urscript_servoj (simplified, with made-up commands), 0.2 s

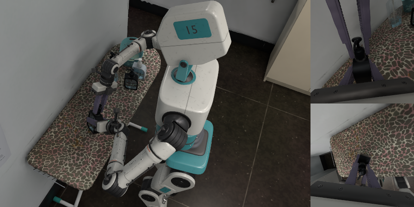R joints 65 32 -77 105 70 -71 -79, 456 -17 854, 13 38 -92, -50 -77 -39, 29. L joints 39 33 -87 111 -15 -52 -132, 479 -1 785, 74 -42 -52, -64 -67 -38, 45. Torso joints 361. Base. Camera 48 920 2207, 8 -62 -78, -96 -25 10
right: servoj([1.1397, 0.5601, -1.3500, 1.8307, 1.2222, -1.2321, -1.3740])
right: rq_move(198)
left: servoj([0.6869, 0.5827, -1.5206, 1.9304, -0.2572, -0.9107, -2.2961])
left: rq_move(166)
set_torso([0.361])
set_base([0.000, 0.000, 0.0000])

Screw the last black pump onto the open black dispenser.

right: servoj([1.0921, 0.5514, -1.2972, 1.8369, 1.1884, -1.2689, -0.9459])
right: rq_move(217)
left: servoj([0.6852, 0.5840, -1.5196, 1.9317, -0.2596, -0.9103, -2.2946])
left: rq_move(186)
set_base([0.000, 0.000, 0.0002])
